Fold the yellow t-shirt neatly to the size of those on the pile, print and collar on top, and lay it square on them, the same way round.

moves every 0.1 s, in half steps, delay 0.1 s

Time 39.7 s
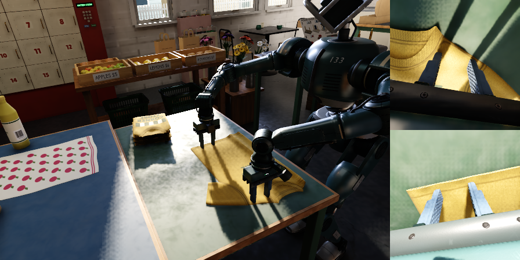C528 R504657499500600500590500543045e533592567 L545656413501600500410501457043e612574392

R500508500
R500508500500500500497 L502508500500500500497
hold
R502508502500500498493 L504508501500500500497
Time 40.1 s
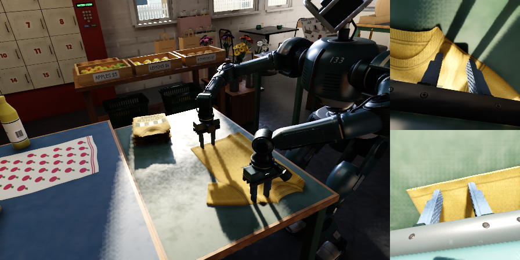C528 R504657499500600500590500543044e533592567 L545656413500600500410500457040e612574392

R504508503
R506508503502500500496 L504508501500500500497
R505508505 L506508503
R505510505500500498496 L506508501500500498496
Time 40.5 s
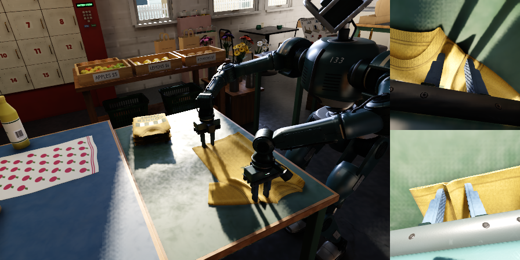C528 R505657499500600500590500543034e533592568 L546656413500600500410500457034e613574392

R505508505 L508508501
R506508503500500498497 L506508501500500500496
R505510505 L506508501
R505510505502500500496 L506508501498500498496
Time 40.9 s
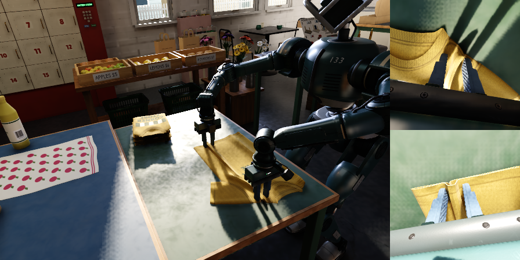C528 R505657499500600500590500543027e534592568 L547656414500600500410500457026e613574392

R505508505 L506508501
R505508505500500498496 L506508501500500500496
R505508505 L508508503
R506510503500500498496 L506508501500500498496
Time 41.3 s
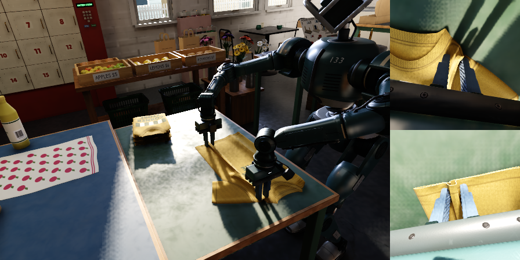C528 R506657500500600500590500543019e534592569 L547656414500600500410500457019e614573391

R506508503 L506508501500500498500
R505508505502500500495 L506508501500500500496
R505510505 L508508501
R506510503500500498497 L506508501500500498497
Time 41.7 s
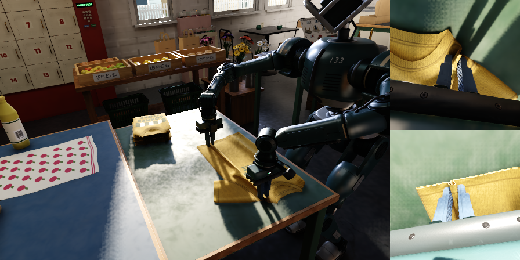C528 R507657500500600500590500544012e534593570 L548656414500600500410500457011e614573391

R506508503 L506508501
R505508505502500498497 L506508501500500498497
R505508505 L506508501
L504508501
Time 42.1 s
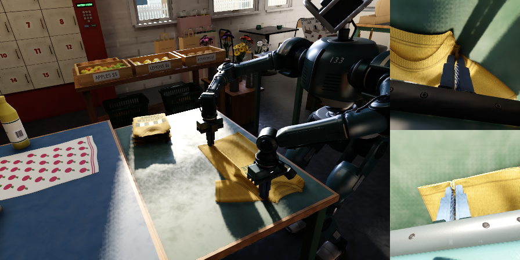C528 R508657501500600500590500544005e534593570 L549656415500600500410500457005e615573391

R504510503
hold
R502508502 L504508501500500500490
hold
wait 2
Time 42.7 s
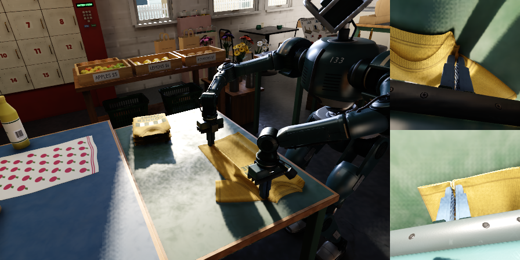C528 R508657501500600501590500544005e534593570 L549656415500600500410500457004e615573390

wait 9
R502510502
hold
R502508502
L502510498
hold
L502508498
hold
hold
hold
hold
hold
R502510502
hold
R502508502
hold
hold
hold
hold
hold
R502510502
hold
R502508502
hold
hold
hold
hold
hold
R502510502
hold
hold
R502508502
hold
hold
hold
hold
hold
R502510502
hold
R502508502
hold
hold
R505504505 L506504501498500498500
R507498505 L510498502
R509490508 L512490502
R511482508498500500500 L513482504
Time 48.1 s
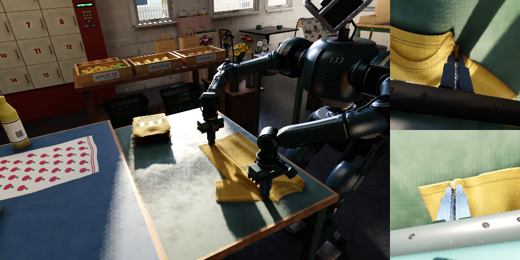C528 R509656501500600501590499544004e534593571 L550655415500600500410500457004e615573390

R514474511 L517476507
R518470511 L521472508
R520468512 L523468508
R522466512 L525466510
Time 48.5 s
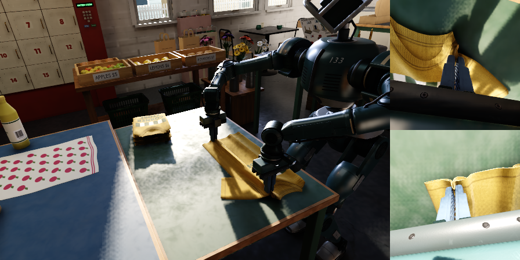C528 R512651503500600500590500543004e534591575 L554650416500600500410500457004e619570388

R522466514 L525466510
R524466514 L524468512
R524468514 L525468510
R524466514 L526466513
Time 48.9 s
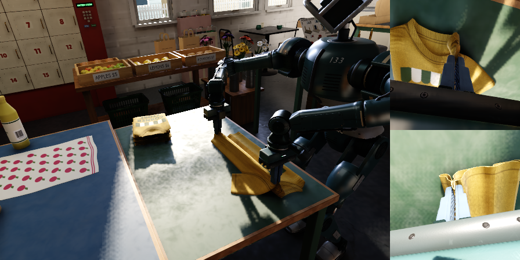C528 R517643506500600500590500543004e535588579 L559643419501600500410500457004e623566386

R524466514 L526468513
R526468513 L526468513
R526468515 L527468511
R526468515 L527468511
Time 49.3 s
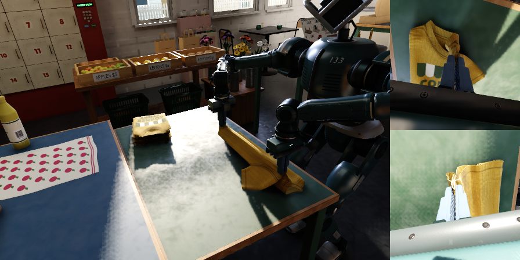C528 R522636509501600500590500543004e536585583 L565636422501600500410500457004e628562385

R528468513 L526468513
R528470513 L526470515e516478499
R528468515502500500500 L526470515
R528468515e503480515 L526468513
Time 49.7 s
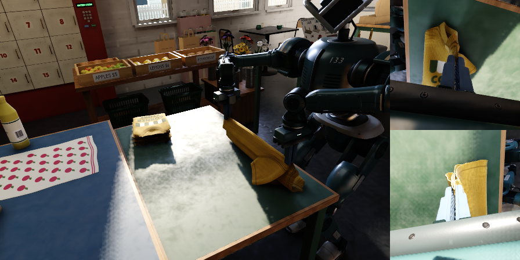C528 R528629512501600499590500543004e537583586 L571629424501600500410500457004e632559384

R528470513 L528468513
R528472513 L528470515
R528474513 L526472515
R526474513 L524474512
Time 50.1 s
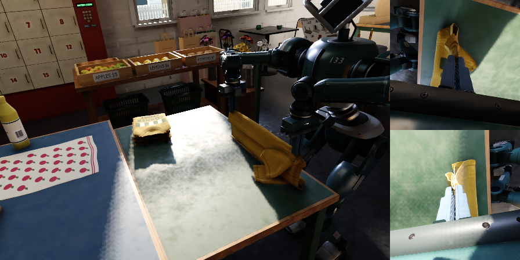C528 R535622515501600500590500543004e538579589 L577622427501600500410500457004e636555383

R523478510 L520478512
R521484510 L519484509
R515488507 L513488506
R509490506 L509490506
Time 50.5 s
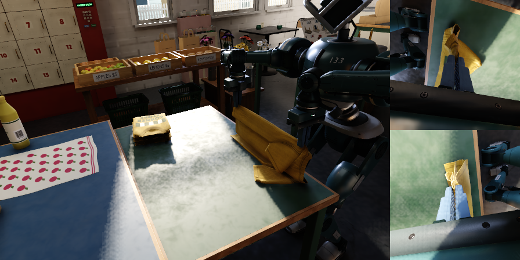C528 R540617517501600500590499543004e538577591 L582617430501600500410501457004e639554383

R506496503
hold
L500500500
hold
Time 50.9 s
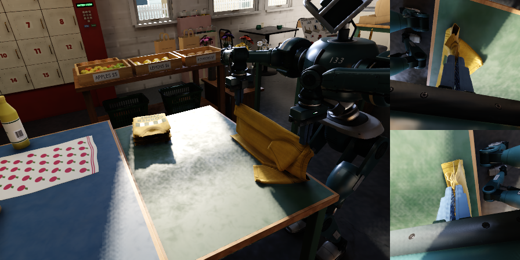C528 R541616518501600500590499543004e538577591 L583615431501600500410501457004e640553383

hold
hold
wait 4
R498504500 L498504500
R496508499 L498510498
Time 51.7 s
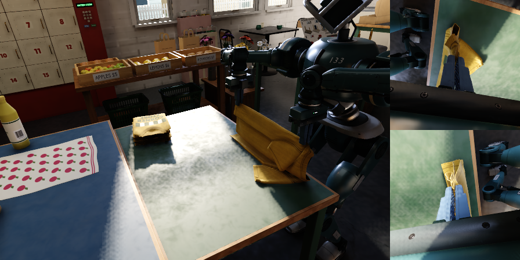C528 R541616518501600500590499543004e538577591 L583615431501600500410501457004e640553383

R494514497 L496516497
R494518497 L494520497
R492522497 L490522496
R489524494500500498500 L487524494500500498500
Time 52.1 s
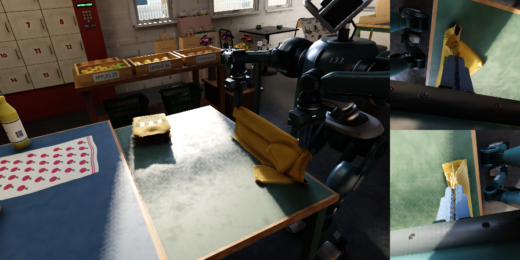C528 R540619517501600500590499543004e538578591 L582619430501600500410501457004e639555382

R483526491503500496500 L483526491503500494500
R479526490503500494500 L482526489503500494500
R478526488503500492500 L478526488503500494500
R476526488503500492500 L476526488503500494500
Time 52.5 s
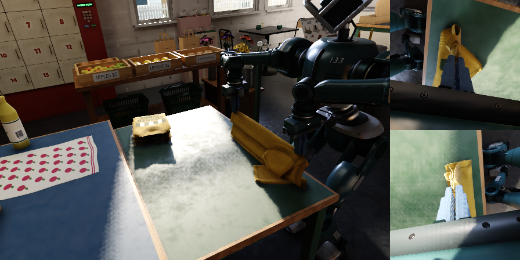C528 R537624515504600501590496543004e538581589 L579624429504600501410504457004e635557383

R474524487503500494500 L474526487503500492500
R472522487503500494500 L472524487503500492500
R470522487503500494500 L472522485503498494500
R470522485503500492500 L472522485503498494500e474508510
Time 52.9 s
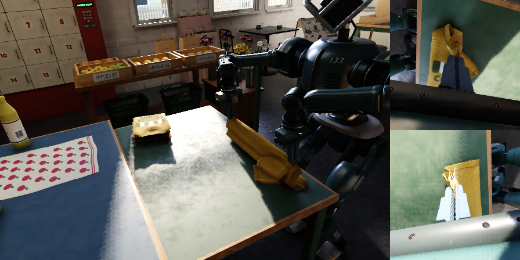C528 R531630513509600504590490543004e536583585 L573630426510599504410510457004e630560384

R472522485503500492500 L472522487503500494500e472508511
R472524487503500494500 L472524487503502492500e472512511
R472524487503500494500 L474524485503500492500
R474524485503500492500 L474524485503500492500
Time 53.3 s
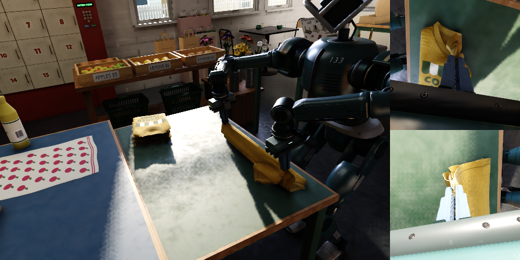C528 R525635510514599507589484543004e535585579 L566635423515599507411516457004e624563386

R476524486503500492500 L474524487503500492500
R476524488503500492500 L475526490503500492500
R475526490503500492500 L478526488503500492500
R476526488503500492500 L476526488503500492500
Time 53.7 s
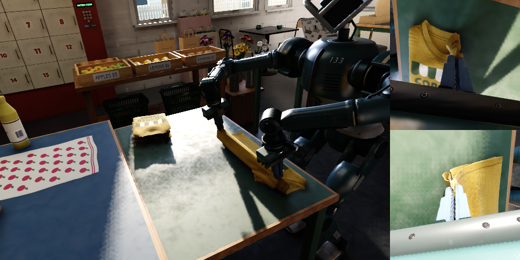C528 R519641507520597509588478542004e533587572 L561640420521597509412523457004e617567389

R476526488503500492500 L476526488503500492500
R476524488503500492500 L476526488503500492500
R476524488503500492500 L478526488503500492500
R476526488503500492500 L477526490503500492500
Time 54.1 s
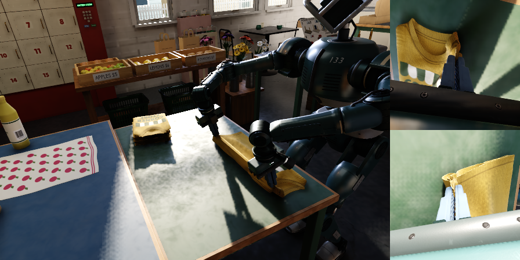C528 R514646504526596512586471542004e533590565 L555646417527596512414529458004e611572394

R477524490503500492500 L479524490503500492500
R481522491503500494500 L481522491503500492500
R485518491503500496500 L483516491503500494500
R487514494503500496500 L487514494503500496500
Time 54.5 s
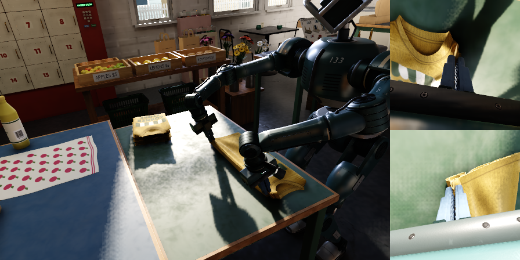C528 R509652502532594515584465541004e533592556 L551652415532593515416536459004e604577399

R489510494 L491512494
R492508497500500498500 L494508497500500498500
L496504497
hold
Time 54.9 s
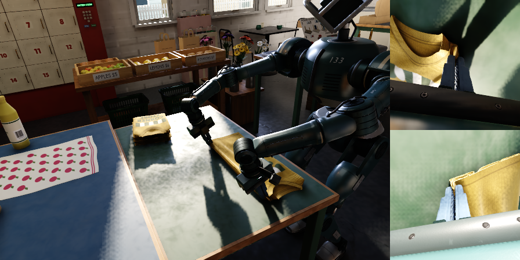C528 R507654501534593516583462540004e533593551 L548654414534593516417538460004e601580403

hold
hold
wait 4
R496498497 L496498497
R493496495502500500500 L492496497
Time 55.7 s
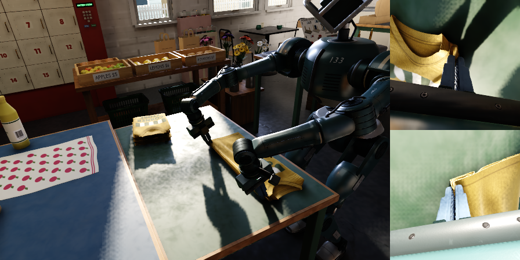C528 R506654501534593516583462540004e533593551 L548654414534593516417538460004e601580403

R493496495 L492496497
R495498495502500500504 L494498497500500500510
R496498497 L498498500500500500505
R498498500500500500507 L500500502500500500506
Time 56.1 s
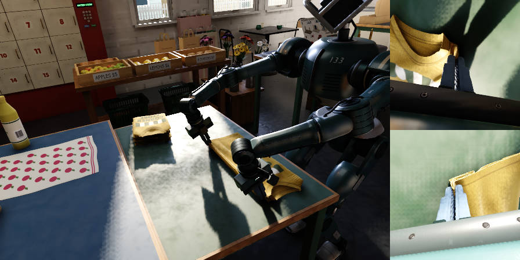C528 R505653500534593517583462540007e533592548 L547653413534593516417538459007e600580404

L498498500
R500500500500500500506 L498498500500500500507
hold
R498500500
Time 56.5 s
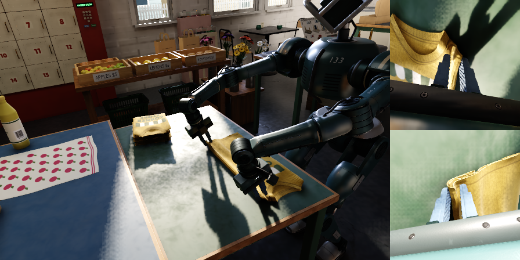C528 R505653500534592517584462540020e533592548 L546653413534593516417538459020e600580404

R498496500500500502500 L498496498500500502500
R498490500 L496492497
R496486499497500504500 L495486495499500504500
R494482499497500506505e496484513 L494480497497500506504
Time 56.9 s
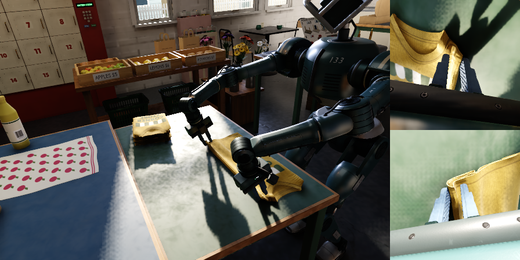C528 R505652500533593517584463540020e533591548 L546652412533593516416537459020e600580404

R494476497497500508500 L494474497497500508500
R495472495497500508505 L494472497497500508507
R495470495495496507500 L494470499497504508500
R496468497495492507504 L497470504496508510503
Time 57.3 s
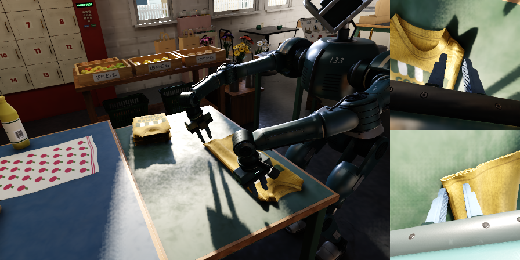C528 R503647499528595514586468541027e532588551 L545647412529595514415532459028e602576402

R501466492492484509500 L502468513498516512500
R507462483490476508503 L508464524500524514503
R514462478490472508500 L514460535500528514500
R519464473490472510504 L519460542500528514504e525460482
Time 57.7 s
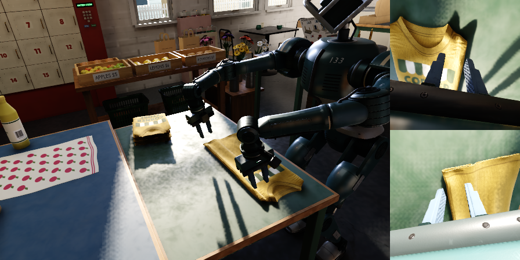C528 R503640497521597511582476552034e532585554 L545640415521597509408523469034e606570398

R522466469488472510500 L520464548500528514500e523464486
R522470469488472508503 L522472550500528512503
R522480469490472508500 L520480548500528512500
R520488469493472507500 L516488546500528510500
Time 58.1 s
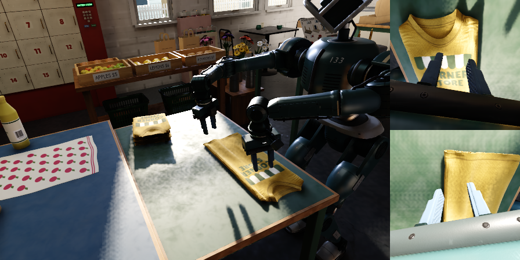C528 R508632490512599507570487571041e531582555 L550632425513599505401513490041e611563394

R519494473495470503500 L515494541501530506500
R519498473496468501504 L513496541501532504504
R519498473496470501500e500492486 L513496541500530502500
R517498473498470502500 L513498541500530502500
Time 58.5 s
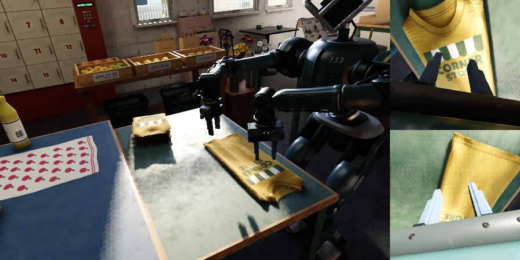C528 R512630484507600505554492584044e531581553 L553630433508600503401507510044e612561394

R517498473498468502500 L515498543500532502500
R519500473498468502504 L515500543502532502505
R519498471498468502500 L513498543502532502500
R517498471498468502503 L511498541500532502500
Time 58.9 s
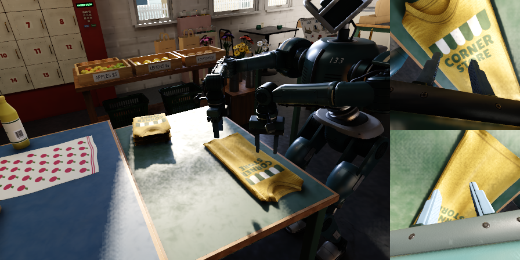C528 R516630478505600504530495595049e532580548 L557630444506600502407505536050e610561396

R517500471498470502500 L511500541500530502500
R517500471498470500500 L510500544502532502504
R517500471498468500500 L511500543502532502500e485492516
R518498469498468502504 L510498544500532502500
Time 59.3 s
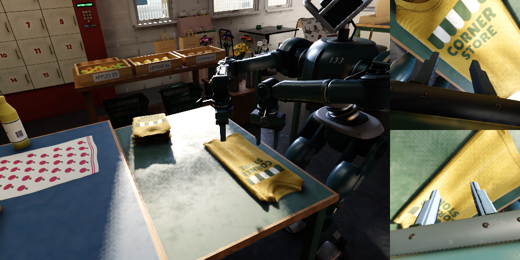C528 R520630471503600503507496600052e532580543 L559630453505600501418503557054e607561398

R518498469498468502500 L509498544499530504500
R516500468498468502500 L509500542502530502504
R516500468498470502500 L509500542502532502500
R518500469498470502504 L509500544500532502500
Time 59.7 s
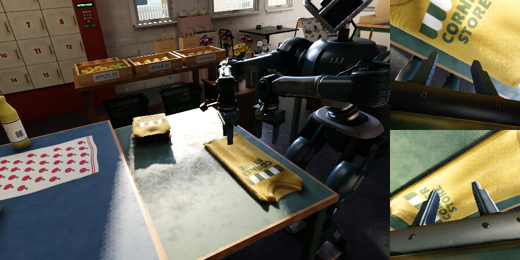C528 R524630464502600503482498598056e534580537 L561629462502600500434502575058e603560402

R515500472498472502500 L507500540500528502500
R512500476498478502500 L505500531502522502500
R509500481498484500500 L502500523502516502500
R506500487498488500500 L501500516500512500503
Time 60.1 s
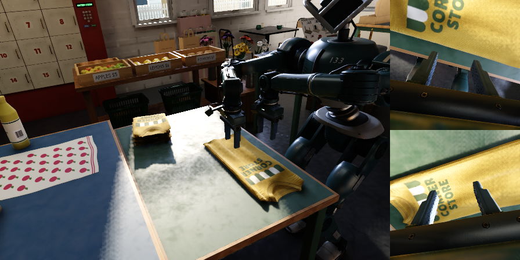C528 R527630458500600501462499592060e535580532 L563629471501600500452500588058e599560407

R503500494 L501500508500506500500
hold
R500500498500500500500
L500500500
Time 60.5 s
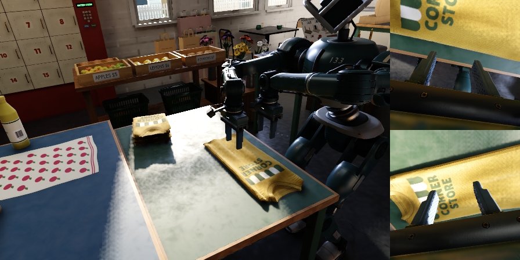C528 R528630456500600500457500590060e536580531 L563629473500600500457500590061e598560408

R500500500
hold
hold
R500506500 L500506500
R498514500 L500514500
